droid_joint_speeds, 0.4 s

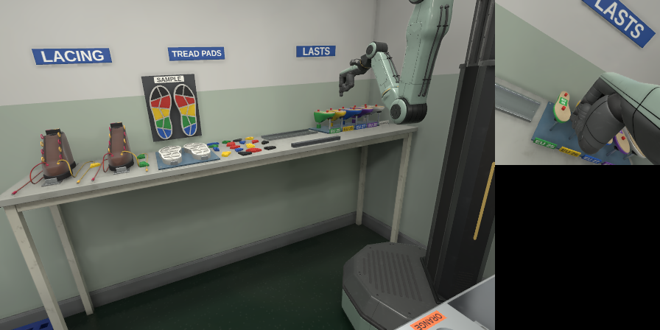R joints 62 0 141 11 -90 -2, 350 -369 1037, 24 -16 -96, 56 -78 27, 0, tips 28 53 97, 23 57 149, 8 52 90, -13 48 80. Torso joints 671. Base. Camera 292 1085 1111, 38 -87 -31, -92 -38 -7

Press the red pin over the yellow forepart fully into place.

[-0.02, 0.03, -0.14, -0.10, 0.13, 0.06, 1.00, 0.000, 0.000, 0.000, 0.000, 0.000, 0.000, 0.000, 0.000, 0.000, 0.000, 0.000, 0.000, 0.000, 0.000, 0.000, 0.000]
